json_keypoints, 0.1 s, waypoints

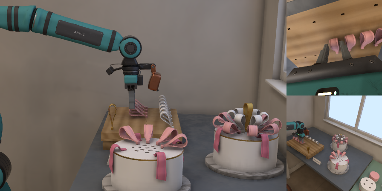R 591 -142 115, 5 -2 -100, 34 94 0, 33. Base. Camera 38 -1865 521, 32 93 -20, 95 -32 3
{"arm": {"points": [584.8, -140.4, 235.1, 582.1, -167.3, 115.2, 600.0, -117.3, 115.4]}, "base": [0.0, 0.0, 0.000]}

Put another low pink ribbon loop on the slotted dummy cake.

{"arm": {"points": [585.3, -140.6, 212.7, 582.8, -167.6, 92.8, 600.7, -117.5, 92.9]}, "base": [-0.7, -0.6, 0.000]}
